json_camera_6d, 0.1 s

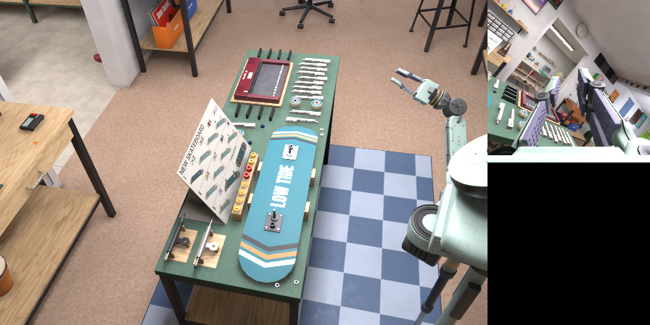R 604 -335 1691, -85 -52 9, 51 -85 -10, 26. Base. Camera 1346, -7 -69 -72
{"arm": {"position": [0.604, -0.335, 1.691], "rotation": [-0.132, 0.041, -0.990, 0.510, -0.854, -0.103], "gripper": 0.026}, "base": [0.000, 0.000, 0.000]}

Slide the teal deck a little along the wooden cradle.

{"arm": {"position": [0.588, -0.304, 1.693], "rotation": [-0.191, 0.004, -0.982, 0.358, -0.931, -0.074], "gripper": 0.026}, "base": [0.000, 0.000, 0.000]}
